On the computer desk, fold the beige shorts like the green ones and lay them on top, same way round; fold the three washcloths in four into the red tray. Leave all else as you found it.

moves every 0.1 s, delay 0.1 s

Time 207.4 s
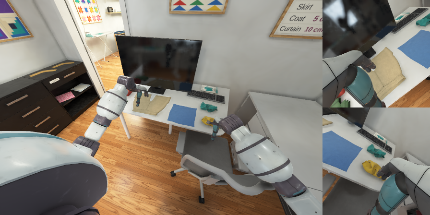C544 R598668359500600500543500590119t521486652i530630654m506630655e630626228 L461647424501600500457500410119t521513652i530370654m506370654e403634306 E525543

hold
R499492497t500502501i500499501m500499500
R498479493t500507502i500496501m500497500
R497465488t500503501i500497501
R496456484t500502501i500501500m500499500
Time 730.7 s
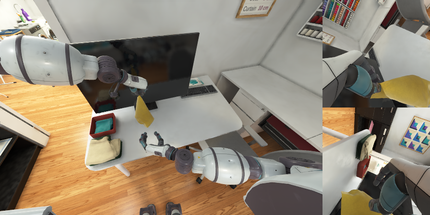C549 R485655322474526593404501473042t521527653i530589654m506589655e636621264 L469611372489590542404501472000t521451654i529437655m509438655e360517288 E495548

L501500500509500503500
L500500500510500502500
L499499500510500502500
L500500499510500503500
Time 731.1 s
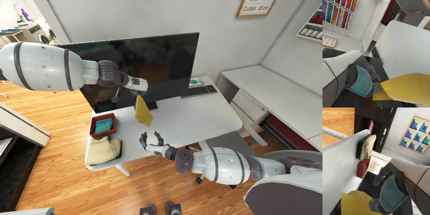C549 R485655322474526593404500473042t521527653i530589654m506589655e636621264 L468611372486584553404501473000t521451654i529437655m508438655e357525287 E495548

R500500500 L501499499510500503500
L501500499509500503500e496514498
L500500500509500503500
L500499500510500503500
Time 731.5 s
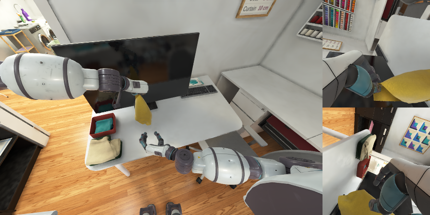C549 R485655323474526593404501473042t521527653i530589654m506589655e636621264 L468610372482575563404500473000t521451654i529437655m508438655e355531286 E495548

L500500499510500502500
L500500500510500502500
L500500500510500503500
L500500500509500503500
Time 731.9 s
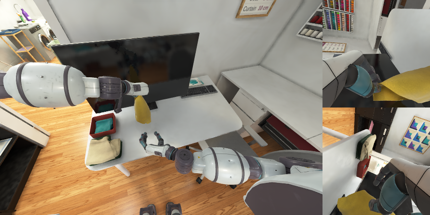C549 R485655323474526593404501473042t521527653i530589654m506589655e636621264 L469610373480566573404501473000t521451654i529437655m508438655e354538285 E495548

L500499500509500503500
L500500500510500503500
L500501499510500503500
L500500500510500502500e499512499
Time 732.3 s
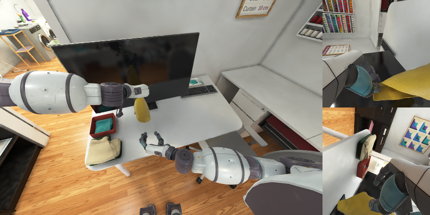C549 R485655323474526593404500473042t521527653i530589654m506589655e636621264 L468609373477555581404500472000t521451654i529437655m508438655e353544284 E495548

L500499500509500502500
L500500500508500503500
L500501499507500502500
L500500500506500502500
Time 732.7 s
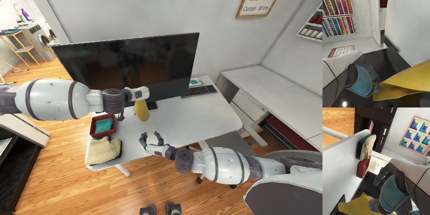C549 R485655323474526593404501473042t521527653i530589654m506589655e636621264 L468609373475544586404500472000t521451654i529437655m508438655e353548284 E495548

L500500500
hold
hold
hold
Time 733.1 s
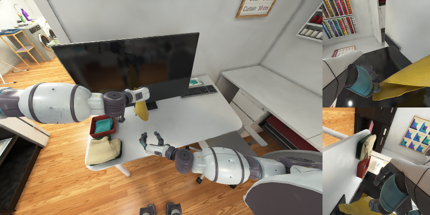C549 R485655323474526593404501473042t521527653i530589654m506589655e636621264 L468608373475540588404500472000t521451654i529437655m508439655e353549284 E495548

hold
hold
hold
L500500501
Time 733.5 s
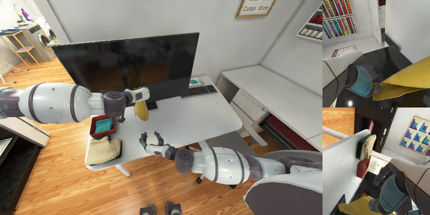C549 R485655323474526593404501473042t521527653i530589654m506589655e636621264 L468608373475540588404500472000t521451654i529437655m508439655e353549284 E495548

hold
hold
hold
hold
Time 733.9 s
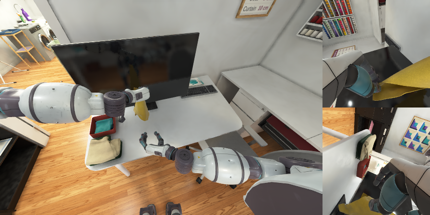C549 R485655323474526593404501473042t521527653i530589654m506589655e636621264 L468608374475540588404500472000t521451654i529437655m508439655e353549284 E495548

hold
hold
hold
hold
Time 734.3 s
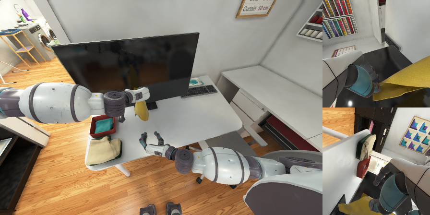C549 R485655323474526593404501473042t521527653i530589654m506589655e636621264 L468608374475540588404500472000t521451654i529437655m508439655e353549284 E495548

hold
hold
hold
hold
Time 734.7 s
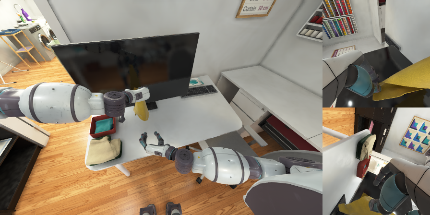C549 R485655323474526593404501473042t521527653i530589654m506589655e636621264 L468608374475540588404500472000t521451654i529437655m508438655e353549284 E495548

hold
L500500500502500500500
L499499501503499501500
L499499501504498502500
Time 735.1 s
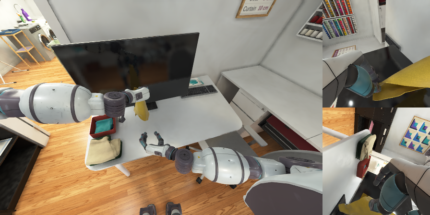C549 R485655323474526593404501473042t521527653i530589654m506589655e636621264 L468608374474538589404500472000t521451654i529437655m508439655e353550284 E495548

L499498501506498502500
L499499500507497502500
L498498501507497502500
L498497501507497503500
